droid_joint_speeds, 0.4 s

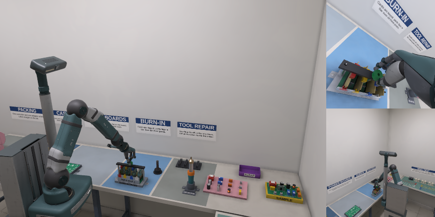R joints -65 22 121 0 0, 263 477 145, 0 0 -100, 42 91 0, 8, tips 2 29 125, 29 59 127, 7 45 69. Torso joints 589. Base. Camera 779 -930 969, -19 94 -29, 98 19 -3

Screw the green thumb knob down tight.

[0.00, 0.00, 0.00, 0.00, 0.00, 1.00, 0.006, 0.002, -0.005, -0.007, 0.004, -0.003, 0.000, 0.000, 0.000, 0.000, 0.000, 0.000, 0.000]
